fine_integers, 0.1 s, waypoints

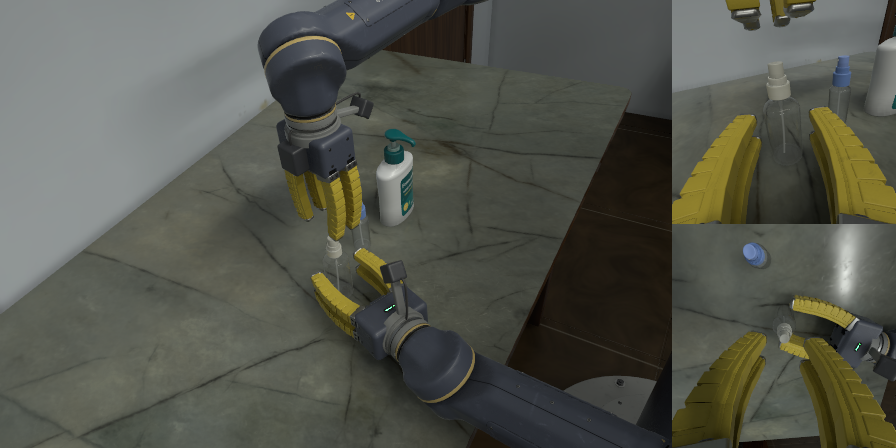R 646 125 913, 0 0 -100, -82 57 0, 41. L 641 130 807, 72 -70 -6, -70 -72 0, 57. Camera 458 677 1410, 23 -72 -66, -97 -21 -12
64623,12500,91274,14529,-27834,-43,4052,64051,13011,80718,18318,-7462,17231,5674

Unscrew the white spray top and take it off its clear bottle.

64580,12429,91308,14620,-27828,-49,3976,64805,12326,80657,18439,-7389,17157,5611
